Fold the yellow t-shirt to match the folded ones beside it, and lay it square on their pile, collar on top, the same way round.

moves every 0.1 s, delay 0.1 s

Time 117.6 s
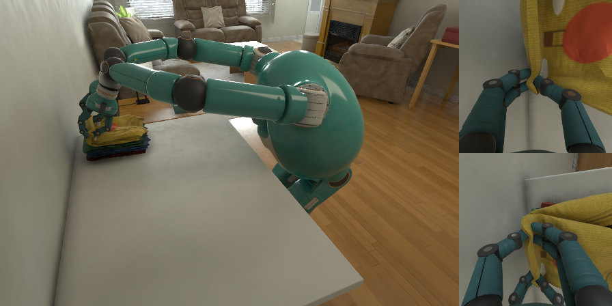C534 R374610475454586479581551531002t500481644i512500645m488500646e453563540 L385610446452586484581551531001t500504644i512486647m488486646e476563415

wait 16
Rt500517493i500490494m500489493 Lt500485491i500514494m500514494
Rt500508498i500504499m500503498 Lt500500497i500504497m500504497
Rt500498501i500517501m500516500 Lt500515501i500494500m500494500
Rt500494501i500521501m500517500 Lt500519501i500491500m500491500
Rt500492502i500521501m500521501 Lt500519502i500490501m500490501
Rt500495501i500511501m500513501 Lt500510501i500494501m500494501
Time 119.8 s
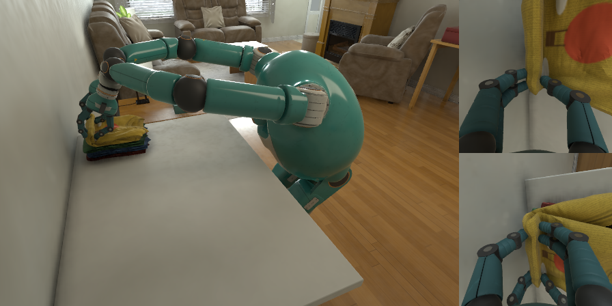C534 R374609475454586479580551531019t500479645i512516646m488514646e453563540 L385609446452586484580551531021t500519645i512481646m488481646e476563415

Ri500504501m500506501 Lt500503500i500498500m500498500
Lt500499500
Ri500499500
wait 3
L499500500
R498500499 L498500499
R497499499 L497500499
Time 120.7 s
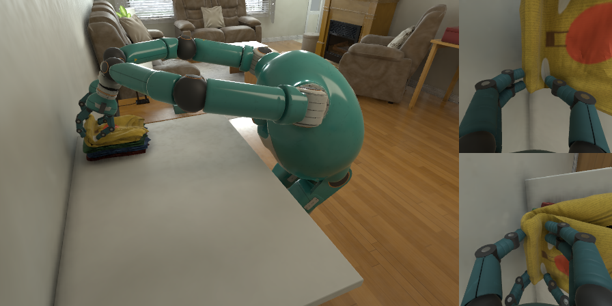C534 R373609475454586479580551531031t500476646i512523647m488523647e453563540 L385609446452586484580551531030t500524646i512477647m488477646e476563415

R496499498 L496499499
R496499498499500501500 L496499499500500501500
R496500498 L496499499
R495500499 L495500498
R495499498500500501500 L495500498
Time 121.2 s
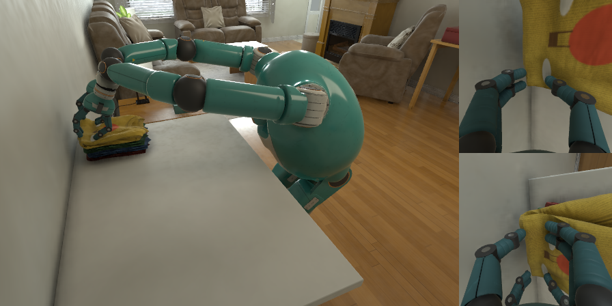C534 R371609474453586479580552530031t500476646i512523647m488523647e453564538 L383609445451586484580551531030t500524646i512477647m488477646e476563416

R495499498 L495499498500500501500
R495499498 L495499498
R495499498 L495499498499500501500
R495499498500500501500 L495499499
R496499498 L496499499
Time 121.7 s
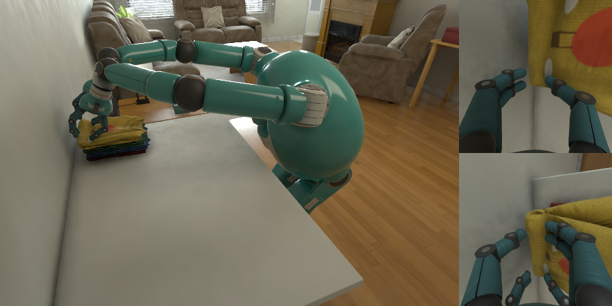C534 R369609473452585479580552530031t500476646i512523647m488523647e453565534 L380609444450585484579553530030t500524646i512477647m488477646e475564418

R497499499 L497500499
L498500499
R499500500
L500500500500500501500
hold
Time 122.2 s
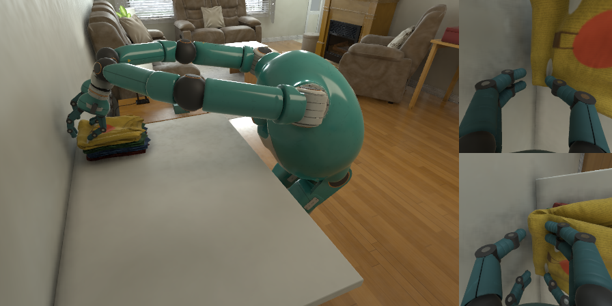C534 R367608473452585479579553530031t500476646i512523647m488523647e453565532 L379608443450585484579553530030t500524646i512477647m488477646e475564420

L500500499
hold
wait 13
R501496500 L501496500
R501492500 L502491500
R502488501 L502487501500500499500
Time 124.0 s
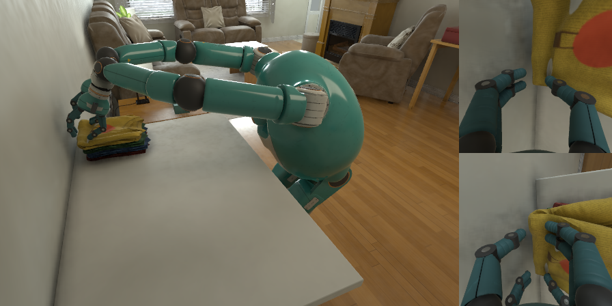C534 R367607473452585479579553530031t500476646i512523647m488523647e453565532 L379607443449585484579553530030t500524646i512477647m488477646e475564419

R503487501 L503487502
R504486503 L505486503
R505486503500500499500 L506485502
R506485504500500498500 L507484503501500498500
R507486505501500497500 L508484504502500497500
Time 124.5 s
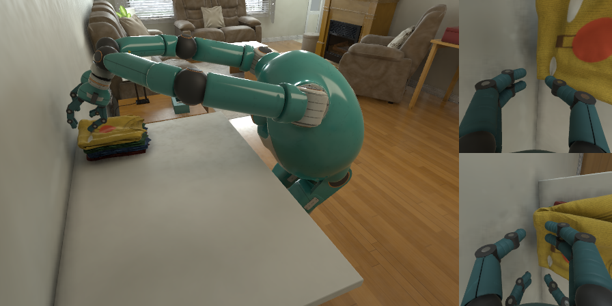C534 R370600474452585479580552530031t500476646i512523647m488523647e454561534 L381600444450585484580552530030t500524646i512477647m488477646e476560419

R508485508501500497500 L510484506502500496500
R509484511502500496500 L513483506501500496500
R511485514502500496500 L515484508501500496500
R512486514501500495500 L516484508502500496500
R513487516501501495500 L517485509502500495500
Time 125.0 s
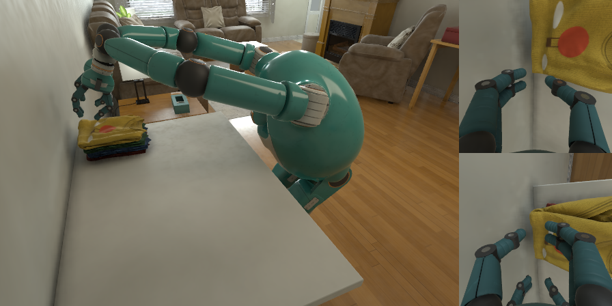C534 R375592479458589481583546532031t500476646i512523647m488523647e455556537 L388591448456589487583546532030t500524646i512477647m488477646e477555420

R514490516502501495500 L518487509502500495500
R514494516502500495500 L518489510502500494500
R513497514502500495500 L517491509502500494500
R513499514503500494500 L517492509502500493500
R514499513503500492500 L517492508502500493500
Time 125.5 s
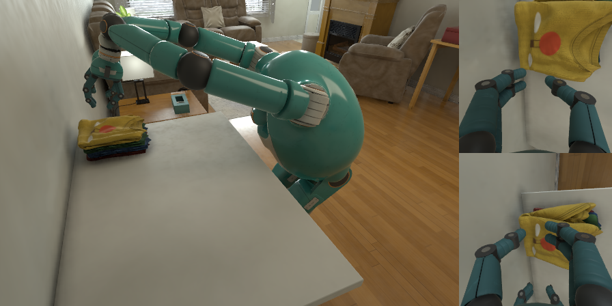C534 R382588488466593484587537533031t500476646i512523647m488523647e456552545 L398585453465593490587536533030t500524646i512477646m488477646e479550420

R514500513503500492500 L517493509503500493500
R513500513503500493500 L517495509503500493500
R512500512502500493500 L516496508502500494500
R512500511502500494500 L515496507502500494500
R511500510502500494500 L514497506502499494500
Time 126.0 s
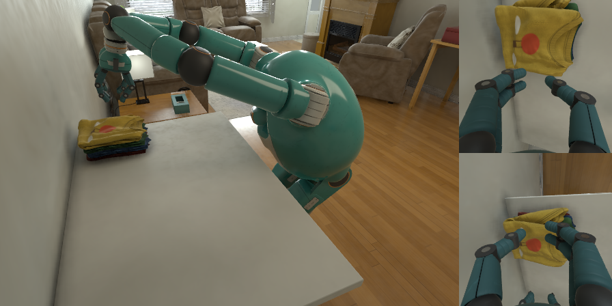C534 R390588495480597489591523535031t500476646i512523647m488523647e456551549 L408581458478597495591522534030t500524646i512477647m488477646e480547421

R510500509502500495500 L513498506502499495500
R509500507502500496500 L511498506502500496500
R507500506502500496500 L508499504501500497500
R504500504 L505500502
L502500501500500499500
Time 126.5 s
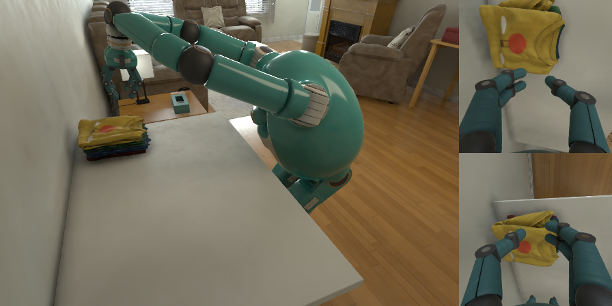C534 R395588499487599492592515535031t500476646i512523647m488523647e457550551 L413581461485599497592516535030t500524646i512477647m488477646e480547421

hold
hold
R499500501499496501500t500496500i500504500m500504500
R499500502498492502500t500493500i500508500m500507500
R499501503497490503500i500507500m500507500e502498513
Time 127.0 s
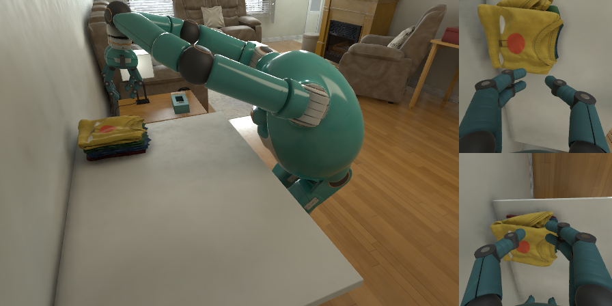C534 R395588499486599491591516539034t500474646i512525647m488525647e457550551 L414581461485599497592515535030t500524646i512477647m488477646e480547421

R500501502496489503500
R500500502496489503500
R499501503497488503500
R499502503497488503500
R499502503496487503500
